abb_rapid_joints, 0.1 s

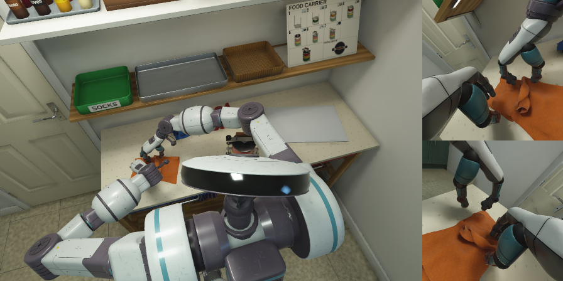R joints 92 6 -104 69 111 -39 -45, 672 255 851, -1 4 -100, -6 100 4, 45, tips 21 25 153, 30 91 154, 6 91 155. L joints 47 62 -61 128 12 -90 101, 562 318 881, 13 3 -99, -78 -61 -13, 40, tips 22 -28 153, 30 -87 154, 6 -90 154. Torso joints 530. Base. Camera -127 113 2036, 56 -14 -81, -27 -96 -2
T_ROB_R: MoveAbsJ [91.5,6.5,-104.0,69.0,111.0,-39.0,-45.3], vmax, fine, tool0;
T_ROB_R: g_MoveTo 45.2;
T_ROB_R: Set_thumb [21.5,25.3,153.3];
T_ROB_R: Set_index [29.7,91.1,154.5];
T_ROB_R: Set_middle [6.2,90.7,154.8];
T_ROB_L: MoveAbsJ [47.5,62.3,-61.1,127.6,11.9,-89.8,100.7], vmax, fine, tool0;
T_ROB_L: g_MoveTo 40.4;
T_ROB_L: Set_thumb [21.6,-27.9,152.9];
T_ROB_L: Set_index [29.7,-87.4,154.3];
T_ROB_L: Set_middle [6.0,-90.1,154.2];
Set_torso [529.6];
Set_base [0.0,0.0,0.0];

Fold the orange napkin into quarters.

T_ROB_R: MoveAbsJ [95.1,8.4,-107.9,75.2,106.4,-33.2,-32.4], vmax, fine, tool0;
T_ROB_R: g_MoveTo 44.8;
T_ROB_R: Set_thumb [21.7,25.4,153.3];
T_ROB_R: Set_index [29.7,90.1,154.5];
T_ROB_R: Set_middle [6.2,90.9,154.8];
T_ROB_L: MoveAbsJ [48.0,65.9,-61.0,127.5,14.5,-81.9,94.1], vmax, fine, tool0;
T_ROB_L: g_MoveTo 45.0;
T_ROB_L: Set_thumb [20.7,-25.4,153.2];
T_ROB_L: Set_index [30.2,-89.8,154.8];
T_ROB_L: Set_middle [6.0,-91.1,154.2];
Set_base [0.0,0.1,0.0];
